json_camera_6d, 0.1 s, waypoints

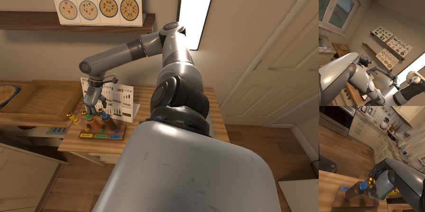R -313 19 615, -1 59 81, -43 72 -54, 33, tips 17 22 124, 26 72 125, 6 72 124, -13 40 67. L -206 253 -187, 55 -50 67, 82 46 -33, 96, tips 17 13 122, 29 -106 123, 6 -107 125, -18 -107 121. Base. Head -71 54. Camera 833, 0 -59 -81
{"right": {"position": [-0.313, 0.019, 0.615], "rotation": [0.901, 0.355, -0.248, -0.433, 0.723, -0.538], "gripper": 0.033, "thumb": [0.017, 0.022, 0.124], "index": [0.026, 0.072, 0.125], "middle": [0.006, 0.072, 0.124], "ring": [-0.013, 0.040, 0.067]}, "left": {"position": [-0.206, 0.253, -0.187], "rotation": [0.143, -0.728, -0.670, 0.822, 0.465, -0.330], "gripper": 0.096, "thumb": [0.017, 0.013, 0.122], "index": [0.029, -0.106, 0.123], "middle": [0.006, -0.107, 0.125], "ring": [-0.018, -0.107, 0.121]}, "base": [0.000, 0.000, 0.000], "head": [-1.247, 0.942]}

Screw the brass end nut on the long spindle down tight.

{"right": {"position": [-0.313, 0.019, 0.615], "rotation": [0.982, -0.148, 0.116, 0.188, 0.792, -0.580], "gripper": 0.034, "thumb": [0.017, 0.021, 0.124], "index": [0.026, 0.072, 0.125], "middle": [0.006, 0.072, 0.125], "ring": [-0.013, 0.040, 0.067]}, "left": {"position": [-0.207, 0.253, -0.186], "rotation": [0.143, -0.728, -0.670, 0.822, 0.465, -0.330], "gripper": 0.096, "thumb": [0.017, 0.013, 0.122], "index": [0.029, -0.106, 0.123], "middle": [0.006, -0.107, 0.125], "ring": [-0.018, -0.107, 0.121]}, "base": [0.000, 0.000, 0.001], "head": [-1.245, 0.940]}
